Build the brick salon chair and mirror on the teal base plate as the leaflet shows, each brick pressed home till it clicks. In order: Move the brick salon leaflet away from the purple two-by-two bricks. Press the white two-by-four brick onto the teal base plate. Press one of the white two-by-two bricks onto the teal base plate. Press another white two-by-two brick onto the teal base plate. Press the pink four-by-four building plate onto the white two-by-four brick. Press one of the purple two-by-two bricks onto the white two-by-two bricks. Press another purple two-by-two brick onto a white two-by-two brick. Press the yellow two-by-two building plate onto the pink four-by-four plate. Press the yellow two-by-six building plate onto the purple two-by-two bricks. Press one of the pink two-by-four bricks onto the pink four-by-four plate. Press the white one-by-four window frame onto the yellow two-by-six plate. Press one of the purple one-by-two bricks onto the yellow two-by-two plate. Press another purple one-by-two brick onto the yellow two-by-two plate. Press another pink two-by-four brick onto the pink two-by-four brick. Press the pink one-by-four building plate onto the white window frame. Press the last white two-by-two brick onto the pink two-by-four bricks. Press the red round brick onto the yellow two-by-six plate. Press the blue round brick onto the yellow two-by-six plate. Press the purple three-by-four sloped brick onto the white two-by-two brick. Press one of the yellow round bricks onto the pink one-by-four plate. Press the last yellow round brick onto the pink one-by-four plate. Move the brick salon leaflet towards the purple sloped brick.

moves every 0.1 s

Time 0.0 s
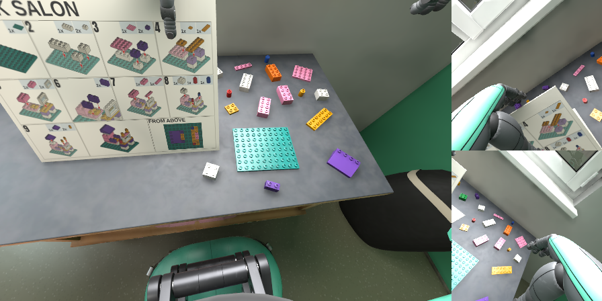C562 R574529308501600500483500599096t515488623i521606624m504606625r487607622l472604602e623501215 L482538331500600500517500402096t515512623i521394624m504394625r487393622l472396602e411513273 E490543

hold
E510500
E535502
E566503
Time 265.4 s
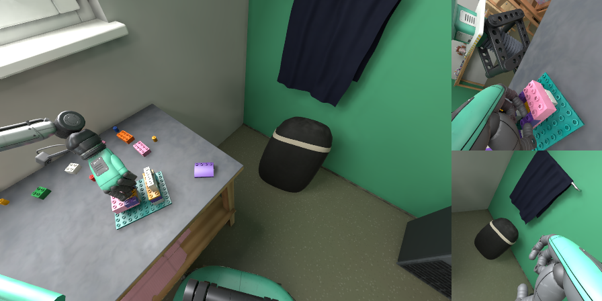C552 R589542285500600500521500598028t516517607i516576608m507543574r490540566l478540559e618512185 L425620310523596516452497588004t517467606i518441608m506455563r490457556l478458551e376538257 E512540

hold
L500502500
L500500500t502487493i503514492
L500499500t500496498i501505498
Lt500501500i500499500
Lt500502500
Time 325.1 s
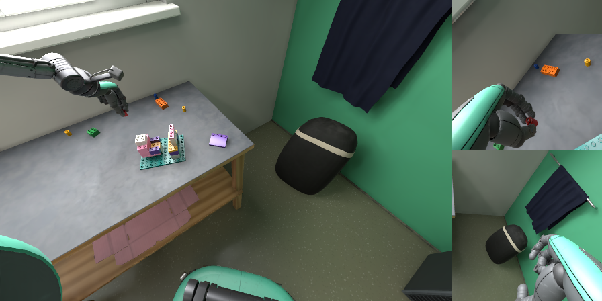C552 R589542285500600500521500598028t516517607i516576608m507543574r490540566l478540559e618512185 L407598372500600500523500403007t515464624i524442626m506443624r490457556l478458551e394505278 E512540

L536495474499479501500e512483501
L537498473500479500500e515486506
L538499473500479500500e516489509
L537500473499480500500e512497511
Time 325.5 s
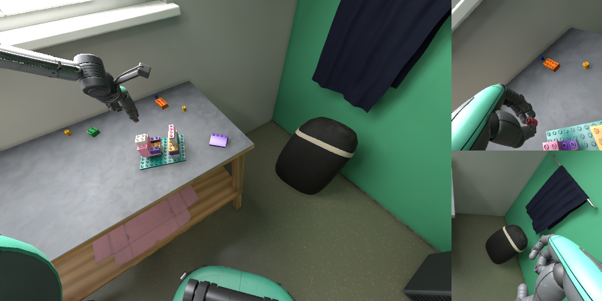C552 R589542285501600500521500598028t516517607i516576608m507543574r490540566l478540559e618512185 L423596361500600501552501415007t515464624i524442626m506443625r490457556l478458551e400498280 E512540

L537500473499480500500e508505512
L537501473499479500500e511508516
L537503474499479500500e512512519
L535508475499480500500e512518522
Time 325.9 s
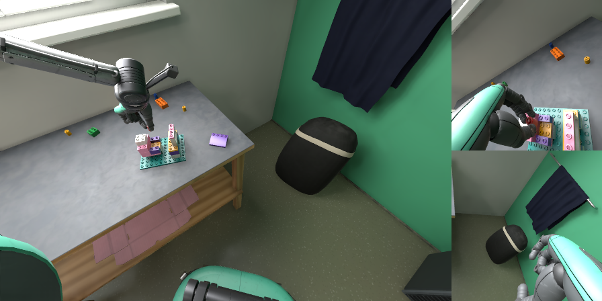C552 R589542285501600500521500598028t516517607i516576608m507543574r490540566l478540559e618512185 L439596349500600501576501435007t515464624i524442626m506443625r490457556l478458551e404501286 E512540

L531517477499481500500e515523525
L523523483500485500500e516522523
L512527491500492499500e513519517
L504522497499497499500
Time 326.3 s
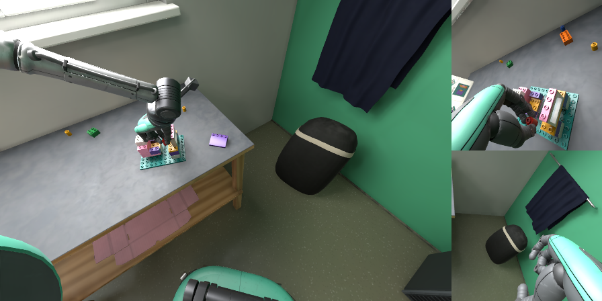C552 R590542285501600500521500598028t516517607i516576608m507543574r490540566l478540559e618512185 L449606342499600501588501453007t515464624i524442626m506443625r490457556l478458551e410510295 E512540

hold
L500502500
hold
hold
L500500501501500500500
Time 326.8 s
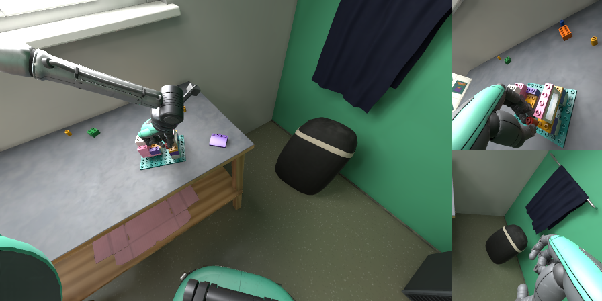C552 R589543285501600500521500598028t516517607i516576608m507543574r490540566l478540559e618512185 L449608342500600500588500453007t515464624i524442626m506443625r490457556l478458551e411511296 E512540

L501502501
L502503501501500500500
L502502501
L502502501501500501500
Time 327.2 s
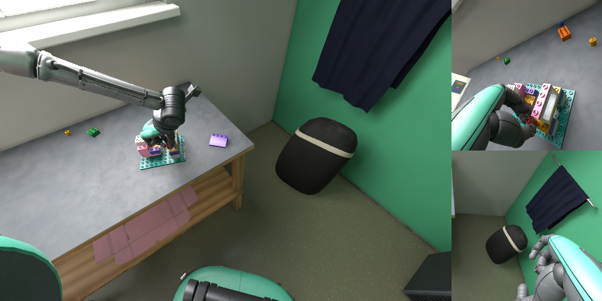C552 R589543285501600500521500598028t516517607i516576608m507543574r490540566l478540559e618512185 L450609343500600501588501453007t515464624i524442626m506443625r490457556l478458551e412512297 E512540

L501502501
L501503501501500500500t502486496m500504499
L500504500
hold
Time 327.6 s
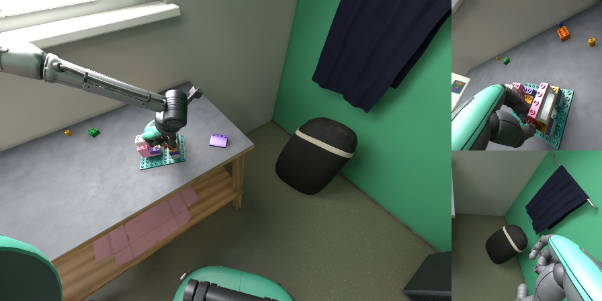C552 R589543285501600500521500598028t516517607i516576608m507543574r490540566l478540559e618512185 L450611343499600502588502453007t515464625i524441626m506443625r490457556l478458551e413513298 E512540

hold
hold
L500501500
hold
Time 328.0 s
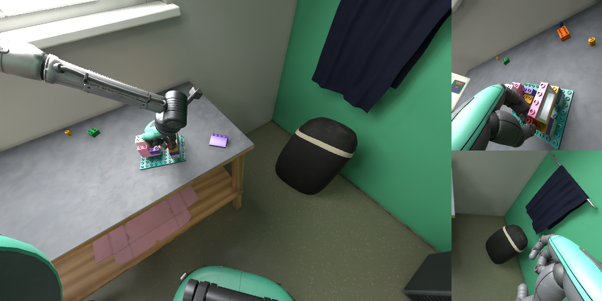C552 R589543285501600500521500598028t516517607i516576608m507543574r490540566l478540559e618512185 L450611343499600502588502453007t515464625i524441626m506443625r490457556l478458551e413513298 E512540

L500501500
hold
hold
Lt502481493i497513496m500507497
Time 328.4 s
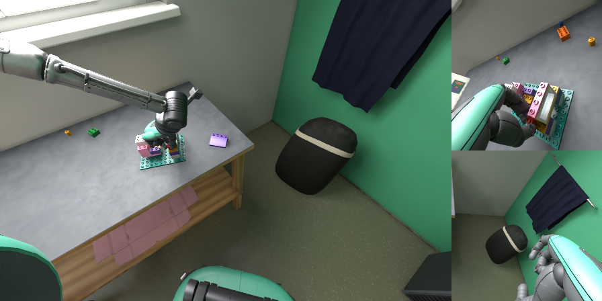C552 R589543285501600500521500598028t516517607i516576608m507543574r490540566l478540559e618512185 L450611343499600502588502453007t515464625i524441626m506443625r490457556l478458551e413513298 E512540

L499501499t503479491i497514495m500508496
L499501500
L499501500
L499501499
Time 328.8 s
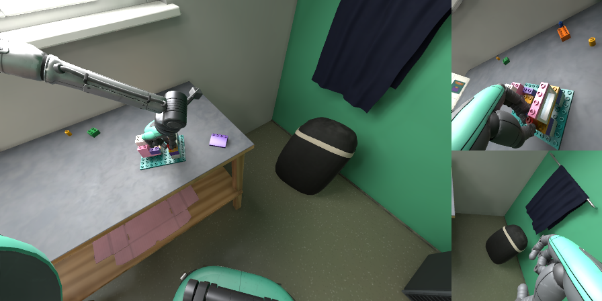C552 R589543285501600500521500598028t516517607i516576608m507543574r490540566l478540559e618512185 L450611343499600502588502453006t515463624i524442626m506443625r490457556l478458551e413513298 E512540

hold
L499501498
L500501498
L502500499t503482494i497512495m499507497
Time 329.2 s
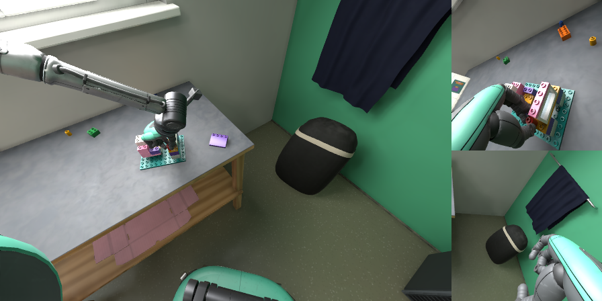C552 R589542285501600500521500598028t516517607i516576608m507543574r490540566l478540559e618512185 L450611343499600502588502453006t515463624i524442626m506443625r490457556l478458551e413513298 E512540

L503500500
L501500502
hold
L499500501
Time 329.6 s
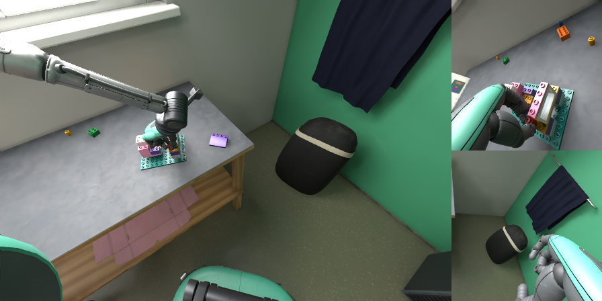C552 R589543285501600500521500598028t516517607i516576608m507543574r490540566l478540559e618512185 L450611343499600502588502453006t515464624i524442626m506443625r490457556l478458551e413513298 E512540

L499500500
L499502499
L499505499
L499507500
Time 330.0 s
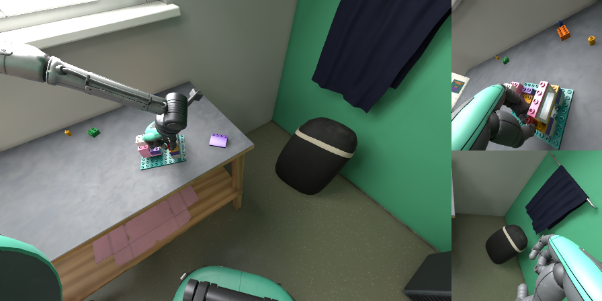C552 R589543285501600500521500598028t516517607i516576608m507543574r490540566l478540559e618512185 L450612343499600503588502453006t515464624i524442626m506444625r490457556l478458551e413513298 E512540

L499507500t503479492i498514495m500507497
Li498513495
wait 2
L499504500
L499502500
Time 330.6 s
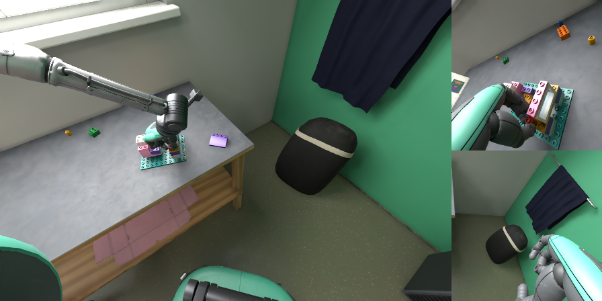C552 R589543285500600500521500598028t516517607i516576608m507543574r490540566l478540559e618512185 L450612343499600503588502453006t515464624i525443626m506444625r490457556l478458551e414513299 E512540

L499501500
L499501500t502484494i497510496m500505497
Lt501494498i499503499m500502499
Lt500501500i500499500m500499500
Lt500501500
Lt500501500i500498500m500498500
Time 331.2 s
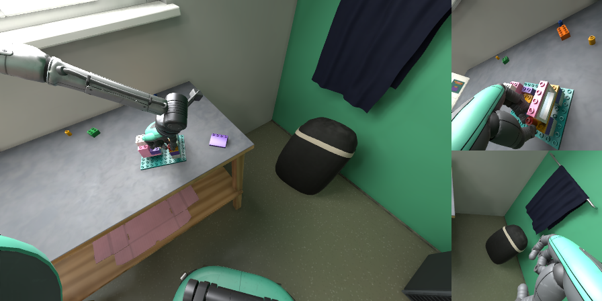C552 R589542285501600500521500598028t516517607i516576608m507543574r490540566l478540559e618512185 L450612343499600502588502453009t515466625i525441626m506443625r490457556l478458551e414513298 E512540

L500500500t500502500i500498500m500497500
Lt500505500i500494500m500493500r500501501l500501501
Lt500506500r500501502l501502504
Lt500504500i499497500r500502506l500501503
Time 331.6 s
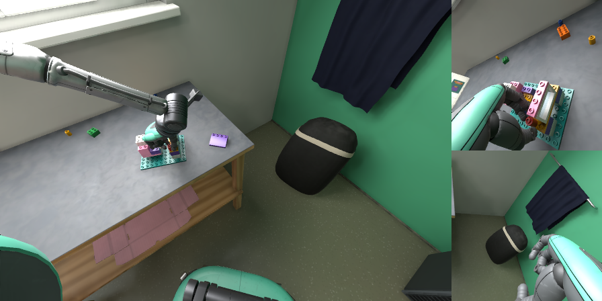C552 R589542285501600500521500598028t516517607i516576608m507543574r490540566l478540559e618512185 L450613343499600502588502453019t515470625i525436626m506437625r490458557l478459552e414513298 E512540

Lt500501500r500501504l501502505
Lr500501507l500500503
Lm501500501l500500503
Lr500501503l500500502
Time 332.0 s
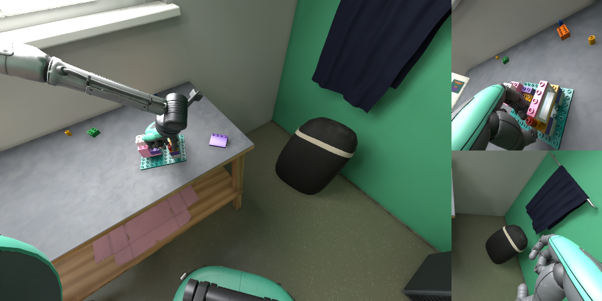C552 R589542285501600500521500598028t516517607i516576608m507543574r490540566l478540559e618512185 L450612343499600502588502453021t515472625i524435626m506435625r490460564l478460557e414513298 E512540

Lr500500502
L500498500r500500501
L500495500l501500501
L500491499
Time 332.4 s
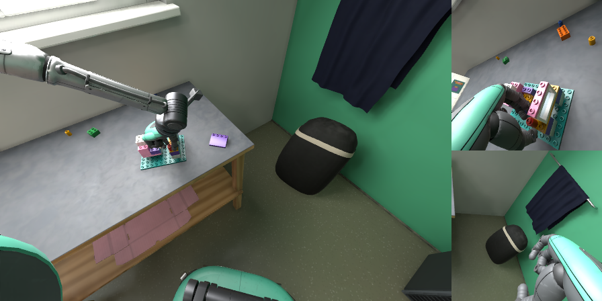C552 R589542285501600500521500598028t516517607i516576608m507543574r490540566l478540559e618512185 L450612343499600502588502453021t515472625i524435626m507435626r490460566l478460558e413513298 E512540

L500485499
L500481500l500501501
L500476501
L500472500
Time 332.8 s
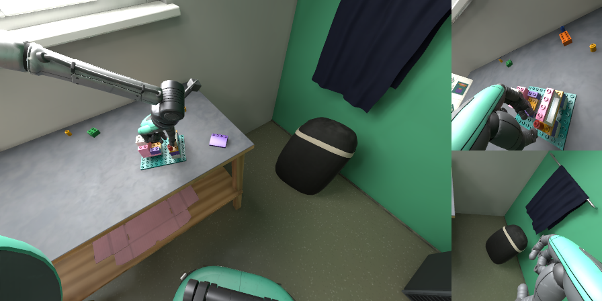C552 R589542285501600500521500598028t516517607i516576608m507543574r490540566l478540559e618512185 L450604343499600502588502453021t515472625i524435626m507435626r490460566l478461560e411509295 E512540

L499470500
L500470500
L500474500
L500481500
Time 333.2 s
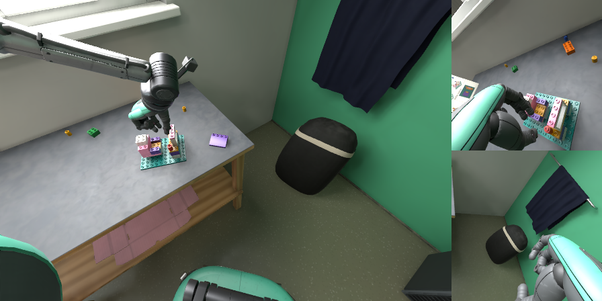C552 R589542285501600500521500598028t516517607i516576608m507543574r490540566l478540559e618512185 L450591343499600503588502453021t515472625i524435626m507435626r490460566l478461560e408504291 E512540

L500490500
hold
L500499500
hold
hold
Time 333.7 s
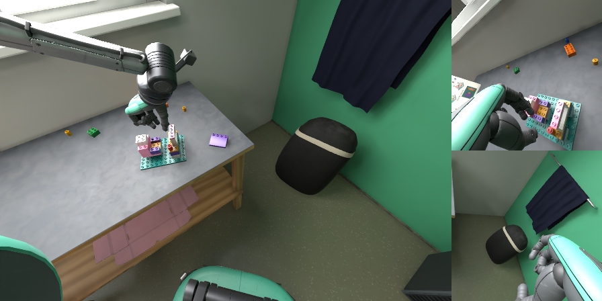C552 R589543285501600500521500598028t516517607i516576608m507543574r490540566l478540559e618512185 L450588343499600502588502453021t515472625i524435626m507435626r490460566l478461560e408503290 E512540

L497499501
L492496503501499501500
L484491507503498501500
L475486510503497502500
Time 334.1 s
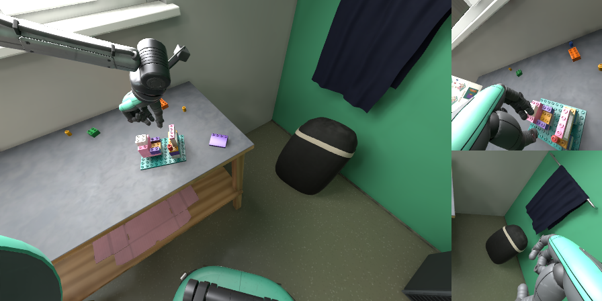C552 R589543285500600500521500598028t516517607i516576608m507543574r490540566l478540559e618512184 L445586345498600505589504455021t515472625i524435626m507435626r490460566l478461560e405503288 E512540

L466482511504496503500
L459479511505495503500
L453477510504495503500e477500476
L448477507504494503500e477500473
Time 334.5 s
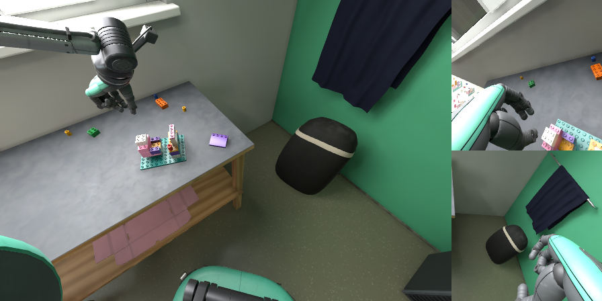C552 R589542285500600500521500598028t516517607i516576608m507543574r490540566l478540559e618512185 L426576350494599510592510462021t515472625i524435626m507435626r490460566l478461560e397503280 E512540

L445479504504493502500
L444482500503493502500
L446487496501494501500e475519472
L450494494500495500500e477523473
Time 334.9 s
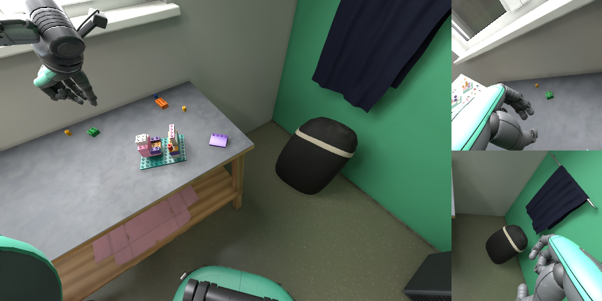C552 R589542285500600500521500598028t516517607i516576608m507543574r490540566l478540559e618512185 L402570350492599513595512471021t515472625i524435626m507435626r490460566l478461560e385509267 E512540

L456501493500496499500e480529477
L464508492498497498500
L474513494497499497500e487538487
L485517498497502497500e492541494
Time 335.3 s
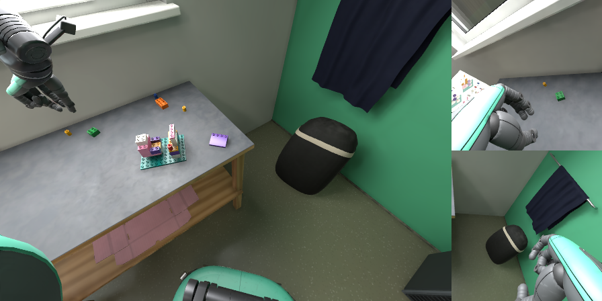C552 R590542285500600500521500598028t516517607i516576608m507543574r490540566l478540559e618512185 L388574347496599510596506473021t515471625i524435626m507435626r490460566l478461560e377524259 E512540

L496520502496504497500e495540498
Re501503501 L506520505496507497500e500539505
L515518510496509497500e504538509
L523513514498510498500e508533514
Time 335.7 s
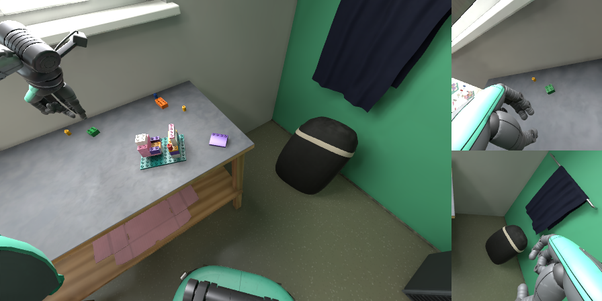C552 R590542285501600500521500598028t516517607i516576608m507543574r490540566l478540559e618513185 L392582350502600504593500462021t515471625i524435626m507435626r490460566l478461560e377541260 E512540

L528512515498511498500e511530518
L531507516498511499500e513524520
L532502517499511500500e514518521
L531499516500511501500e514514520
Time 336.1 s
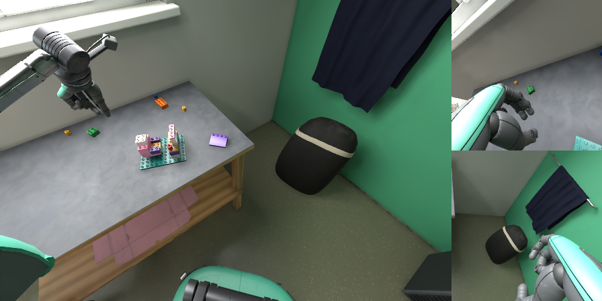C552 R589542285501600500521500598028t516517607i516576608m507543574r490540566l478540559e618513185 L406585357503600501585498447021t515471625i524435626m507435626r490460566l478461560e383552269 E512540

L528498513500510502500e513511518
L524496511500508502500e511507515
L519496508500506501500e509504512
L513496505500505500500e506502508
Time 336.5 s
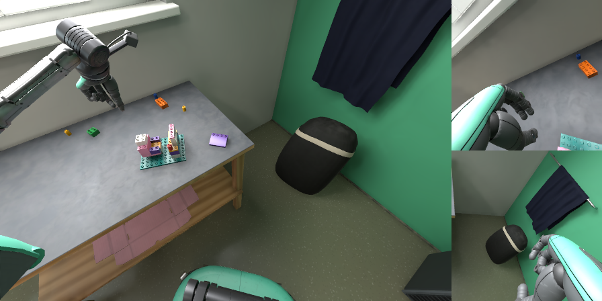C552 R589542285501600500521500598028t516517607i516576608m507543574r490540566l478540559e618513185 L415583361500600500578500438021t515472625i524435626m507435626r490460566l478461560e388555276 E512540

L508498503e503501504
hold
hold
hold
B502501497
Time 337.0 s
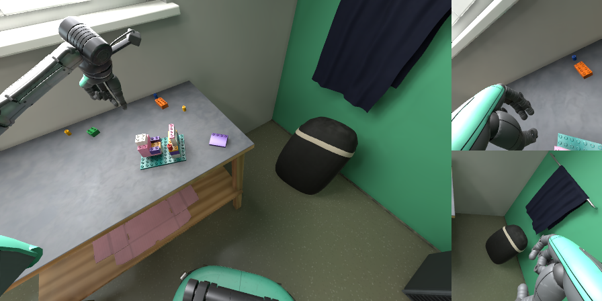C552 R589542285501600500521500598028t516517607i516576608m507543574r490540566l478540559e618513185 L417583362501600500578500437021t515471625i524435626m507435626r490460566l478461560e389555277 E512540

B508505491
L500500501500500501500 B517510483
B526515474
B532518467
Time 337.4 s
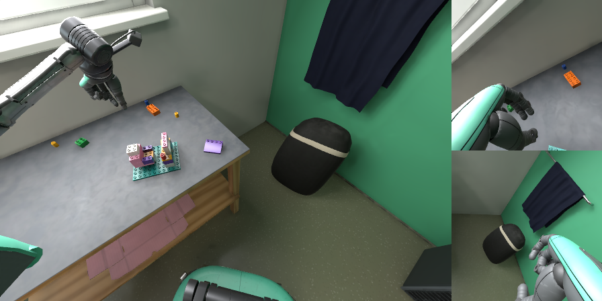C552 R589542285500600500521499598028t516517607i516576608m507543574r490540566l478540559e619513185 L417582362500600501577501437021t515471625i524435626m507435626r490460566l478461560e388555274 E512540

L499502502 B536520463
B538521461
B538521460
B536520462
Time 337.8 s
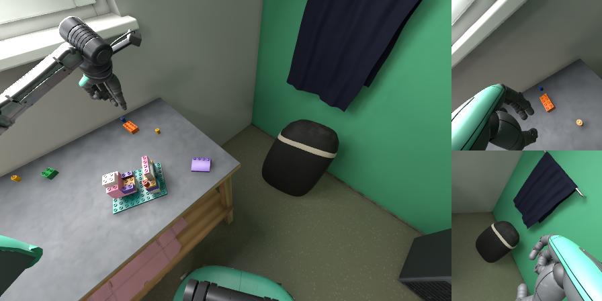C552 R589542285501600500521500598028t516517607i516576608m507543574r490540566l478540559e619513184 L416583362500600501578500437021t515471625i524435626m507435626r490460566l478461560e388555273 E512540

B533519466
B527516472
B520511479
B511506488
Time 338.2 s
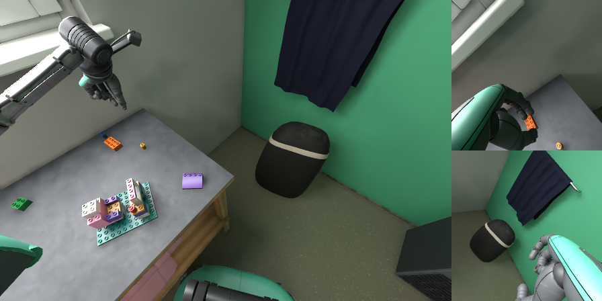C552 R589542285501600500521500598028t516517607i516576608m507543574r490540566l478540559e619513184 L416583361500600500578500437021t515471625i524435626m507435626r490460566l478461560e389555275 E512540

hold
hold
hold
hold
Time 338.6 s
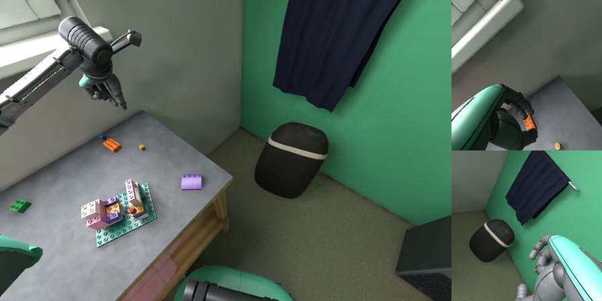C552 R589542285500600500521500598028t516517607i516576608m507543574r490540566l478540559e618513185 L416582362500600501578501437021t515471625i524435626m507435626r490460566l478461560e389555277 E512540

hold
hold
hold
hold
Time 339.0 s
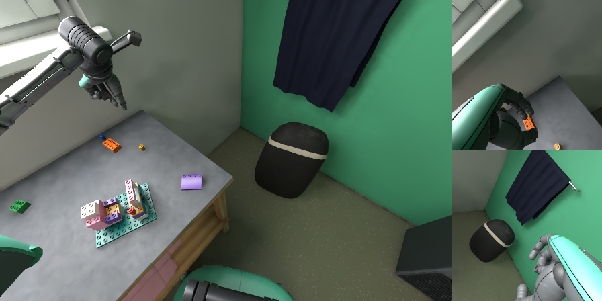C552 R589542285501600500521500598028t516517607i516576608m507543574r490540566l478540559e618513185 L416583362500600501578500437021t515471625i524435626m507435626r490460566l478461560e389555277 E512540

L498509504500498500500t500503500i500497500m500496500
L495519509501494499500t500504500i500496500
L492528512502489498500
L488531513503485498500
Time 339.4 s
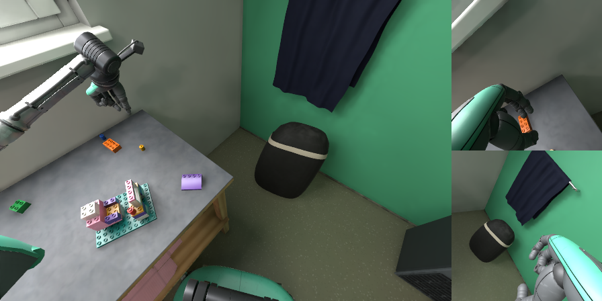C552 R589542285501600500521500598028t516517607i516576608m507543574r490540566l478540559e618513185 L414590365501600502583500444028t514475625i524432626m507432626r490460566l478461560e391558278 E512540

L487533513503481499500
L487533513503479499500
L487533513504478499500
L485532513504478500500
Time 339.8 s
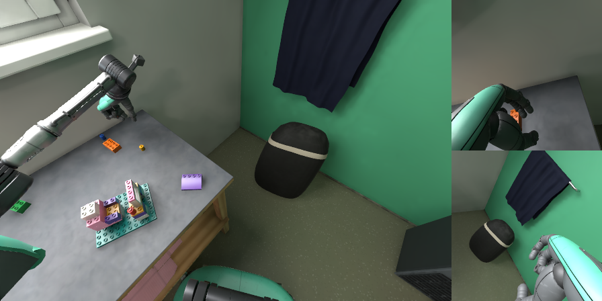C552 R589542285501600500521500598028t516517607i516576608m507543574r490540566l478540559e618513185 L409604371502600507596500472029t514475625i524431626m507432626r490460566l478461560e397565282 E512540

L482531512504478500500
L479529511504479500500
L472524507505480500500
L465516503506482501500e503499503
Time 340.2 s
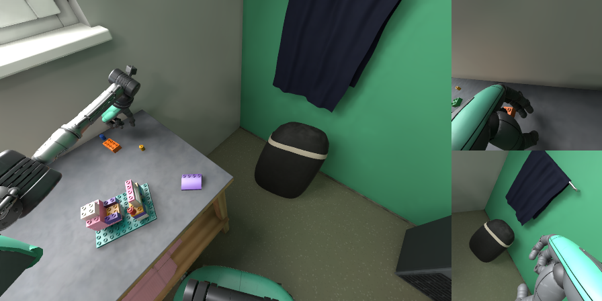C552 R589542285501600500521500598028t516517607i516576608m507543574r490540566l478540559e618513185 L397618376499599514600500507029t514475625i524431626m507432626r490460566l478461560e405569286 E512540

L459501496506485501500
L457487489506487501500
L459482485506488501500
L464484485506488501500
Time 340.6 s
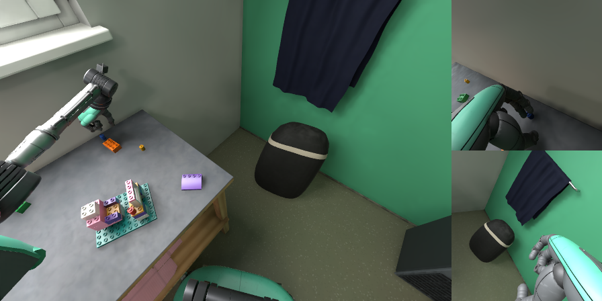C552 R589542285501600500521500598028t516517607i516576608m507543574r490540566l478540559e618513185 L379614371494597522597500526029t514475625i524431626m507432626r490460566l478461560e399567283 E512540

L473494489504490501500
L482504494502492501500
L491505497
hold
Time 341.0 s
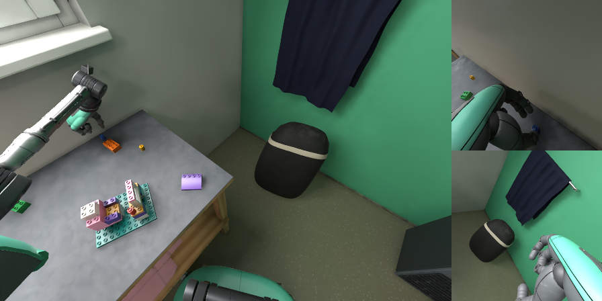C552 R589542285501600500521500598028t516517607i516576608m507543574r490540566l478540559e618513185 L372614369491597524594500535029t514475625i524431626m507432626r490460566l478461560e397566281 E512540

hold
L500500500
hold
L500501500
L501508499
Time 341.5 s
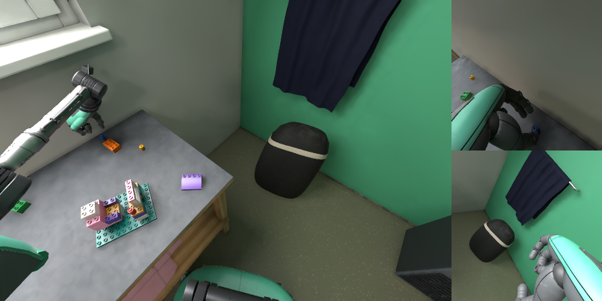C552 R589542285501600500521500598028t516517607i516576608m507543574r490540566l478540559e618513185 L372614369491597524594500535029t514475625i524431626m507432626r490460566l478461560e397566281 E512540

L502516497501499501500
L502522497
L501524499500500500500
L500521500
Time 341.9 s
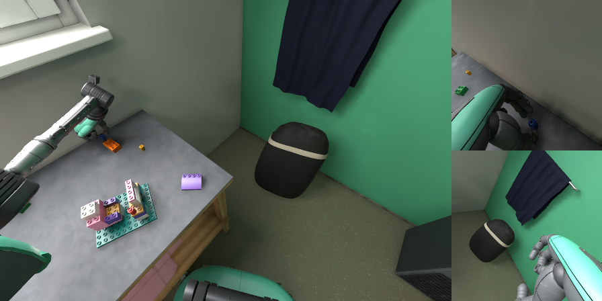C552 R589542285501600500521500598028t516517607i516576608m507543574r490540566l478540559e618513185 L373623368490596524593500536029t514475625i524431626m507432626r490460566l478461560e399569280 E512540

L500515500
L500508500
hold
Lm499498501
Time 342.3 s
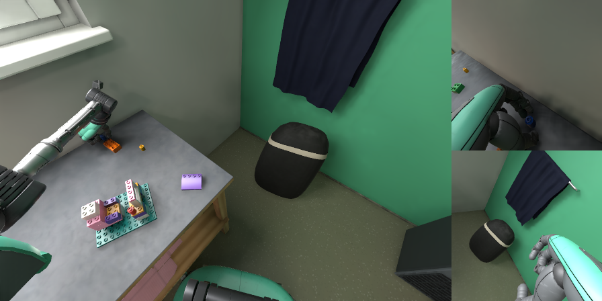C552 R589542285500600500521500598028t516517607i516576608m507543574r490540566l478540559e618513185 L372626369490596524593501536029t514475625i524431626m507432625r490460566l478461560e400570281 E512540

hold
L501503500
L501499499
L500494499
L500494500m500498501
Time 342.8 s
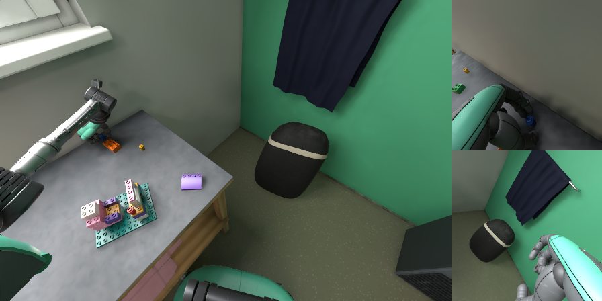C552 R589542285501600500521500598028t516517607i516576608m507543574r490540566l478540559e618513185 L373625368490596524593501536030t514476625i524431626m506431626r490460566l478461560e399570280 E512540

L500496500m501500500
hold
Lt501496500i500504500m500504500
Lt501494500i500507500m500506500
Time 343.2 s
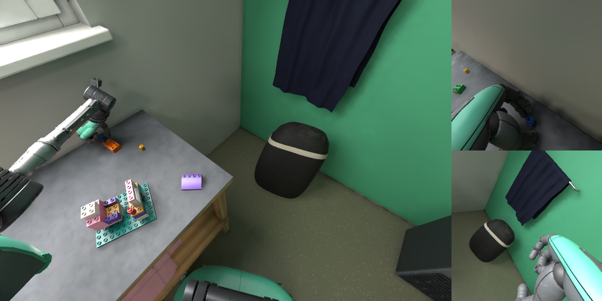C552 R589542285501600500521500598028t516517607i516576608m507543574r490540566l478540559e618513185 L373624368490596524593500536026t515474625i524433626m506432626r490460566l478461560e399570280 E512540

Lt500494500m500506500
Lt500495500i500507500m500506500
Lt500495500i500507500m500506500
Lt500495500i500507500m500506500
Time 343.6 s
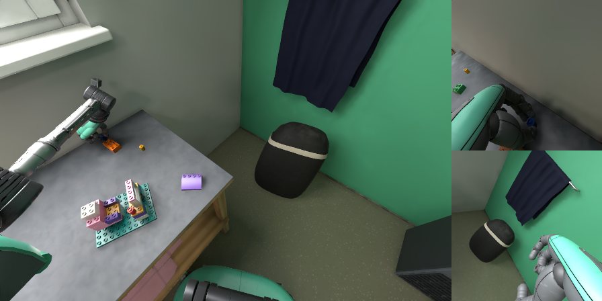C552 R589542285501600500521500598028t516517607i516576608m507543574r490540566l478540559e618513185 L373624368490596524593500536013t515468625i524441626m507439626r490460566l478461560e399570280 E512540

Lt500497499i500506499m500506499
Lt500500499i500502499m500506499
Lt500497499i499504499m500501499
Lt501490498i499505499m500502499r500500499l501500499
